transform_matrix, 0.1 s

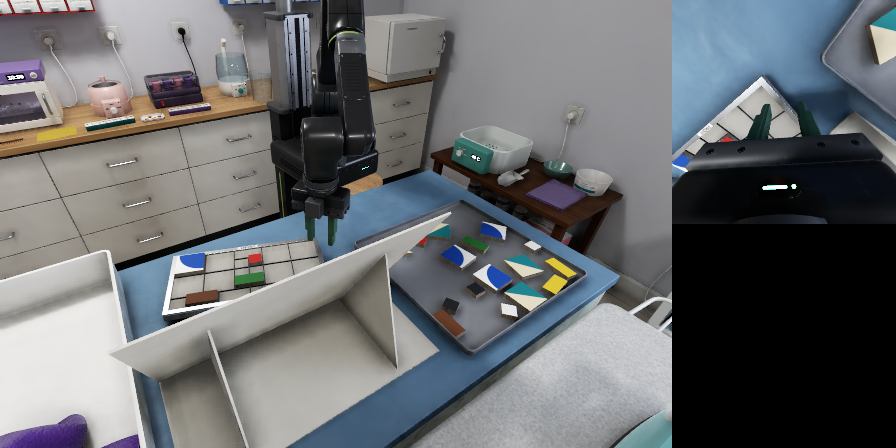R 446 -337 59, 0 -1 -100, 86 51 -1, 37. Base. Camera 944 -711 541, -62 52 -58, 64 77 1
matrix: -0.507 0.862 -0.004 0.446 0.862 0.507 -0.007 -0.337 -0.004 -0.007 -1.000 0.059; gripper: 0.037
base: 0.000 0.000 0.000

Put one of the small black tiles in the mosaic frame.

matrix: -0.414 0.910 -0.006 0.485 0.910 0.414 0.003 -0.299 0.005 -0.004 -1.000 0.059
